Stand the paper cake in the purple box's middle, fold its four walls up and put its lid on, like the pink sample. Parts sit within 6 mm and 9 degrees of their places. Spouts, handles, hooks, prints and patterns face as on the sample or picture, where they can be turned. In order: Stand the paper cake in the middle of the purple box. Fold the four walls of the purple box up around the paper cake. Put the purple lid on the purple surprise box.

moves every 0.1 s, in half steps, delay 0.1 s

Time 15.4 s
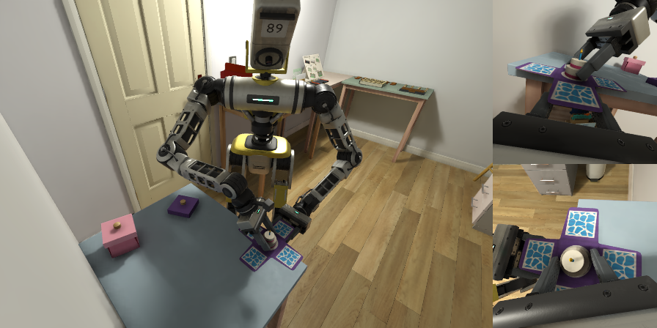C533 R527644366551584480465499406054e441603421 L533650376433500426426500567058e619622462

R499502501509478528500
R499502501507478527500 L500500500500500500497
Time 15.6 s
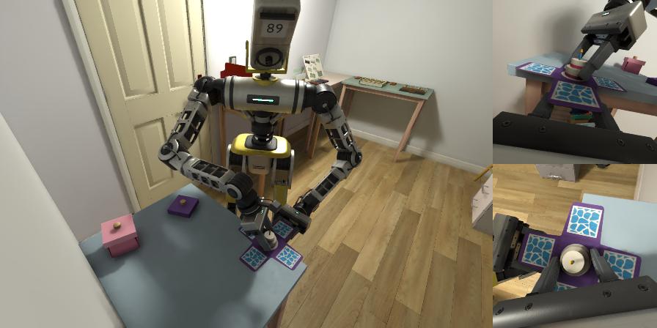C533 R527644366544589487474499404054e444600417 L534650376433500426426500567055e619622462

R499500501506478528497
R499502501504478530500 L500500500500500500497
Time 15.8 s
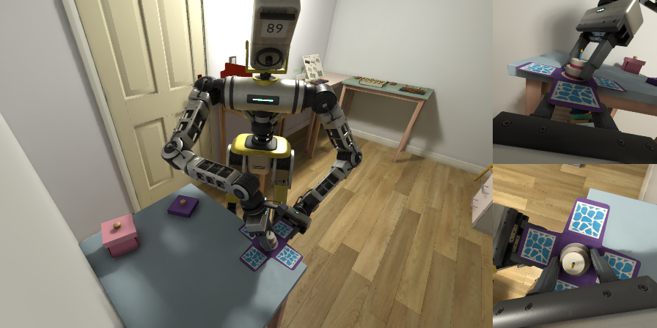C533 R527645366535593493482500402052e449596414 L534650376433500426426500567052e619622462

R499502501503476528500
R497502500501476527500
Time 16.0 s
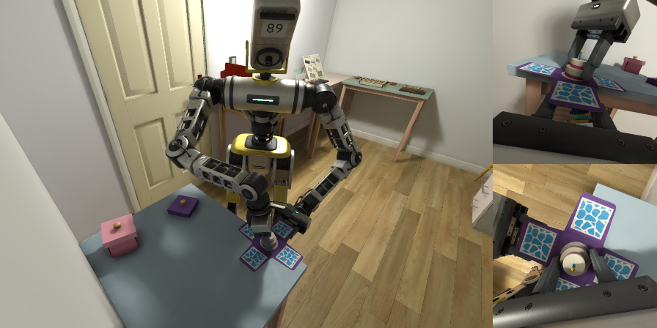C533 R527645366525597497490499400051e453593411 L534650376433500426426500567049e619622462

R497502500500478528500
R500502500500478528500
